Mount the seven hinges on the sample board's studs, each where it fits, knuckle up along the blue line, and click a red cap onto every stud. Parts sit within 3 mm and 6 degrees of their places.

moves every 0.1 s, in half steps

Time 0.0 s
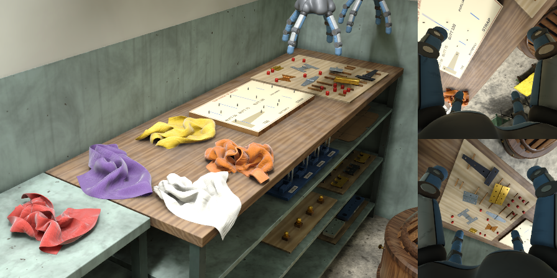C525 R658626799500600500428500431195t500390679i609500679m500609679r391500679e762569798 L588621704500600500572500570195t500610679i610500679m500390679r390500679e687556736

R502498499 L502498499
R497498499500506500500t500506500i494500500m500494500r506500500 L491498488
R490498497500514500500t500512500i489500500m500489500r511500500 L474498472
R483500496500522500500t500511500i489500500m500489500r511500500 L453500452
R474500495500530500500t500509500i489500500m500489500r511500500 L435500440
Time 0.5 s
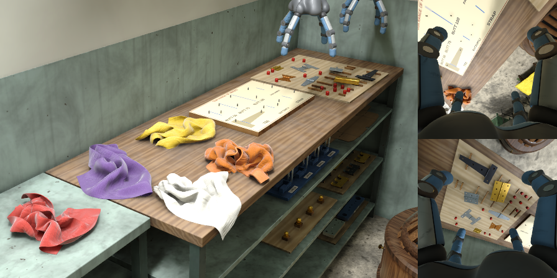C525 R655626799500600500420500440176t500402679i598500679m500598679r402500679e759568797 L580621697501600500572500569195t500610679i610500679m500390679r390500679e680557733

R472498494500534500500t500506500i489500500m500489500r511500500 L428500432
R472498494500536500500t500505500i489500500m500489500r511500500 L427498430
R474498495501536502500t500505500i489500500m500489500r511500500 L428496432e411486471
R475498497501534502500t500507500i489500500m500489500r511500500 L428496432e411480471
R476498499501534502500t500508500i489500500m500489500r511500500 L428494432
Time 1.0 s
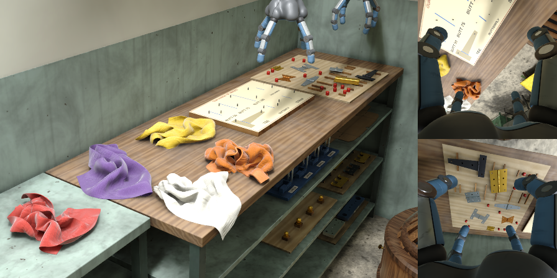C525 R647626798500600500404500471150t500412679i582500679m500582679r418500679e752567795 L560621678502600500572499569195t500610679i610500679m500390679r390500679e655554725

R476498499500534500500t500508500i489500500m500489500r511500500 L428496432
R480496497500528500500t500508500i489500500m500489500r511500500 L428496434
R486496497501520502500t500509500i489500500m500489500r511500500 L428496434
R495498498501512502500t500509500i488500500m500488500r512500500 L428494432e420466450
Rt500509500i488500500m500488500r512500500 L428494432e420462446
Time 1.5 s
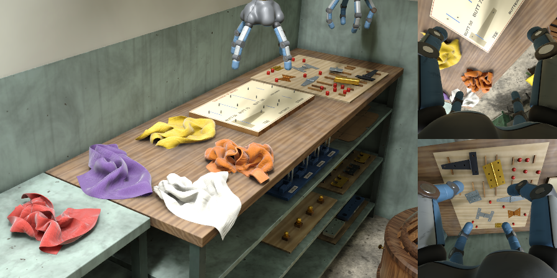C525 R642625797500600500400500491120t500425679i565500679m500565679r435500679e747565794 L539621659502600500572499569195t500610679i610500679m500390679r390500679e632547711

Rt500509500i488500500m500488500r512500500 L428494434e424462440
R503500501500500500500t500511500i487500500m500487500r513500500 L432494437e428462434
Rt500512500i487500500m500487500r513500500 L442494446e441464439
Rt500512500i487500500m500487500r513500500 L456496459
R504498500t500513500i487500500m500487500r513500500 L476496477
